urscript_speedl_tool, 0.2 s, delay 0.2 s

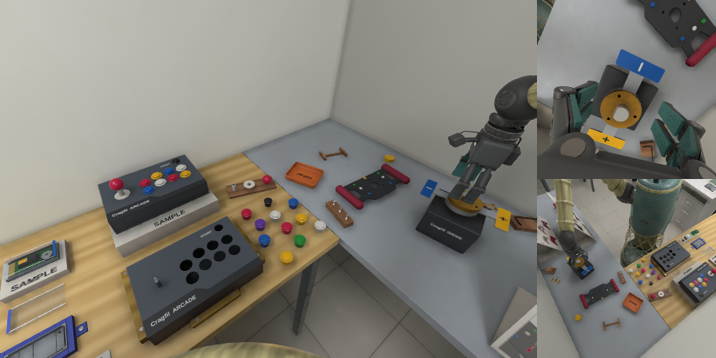R 505 415 458, 0 100 0, 57 0 82, 94. Base. Camera 575, 0 65 76, 100 0 0

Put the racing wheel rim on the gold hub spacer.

speedl(in_tool([0.214, 0.096, 0.010, 0.00, -0.01, -1.10]), a=5)
rq_move(0)
set_base([0.000, 0.000, 0.00])
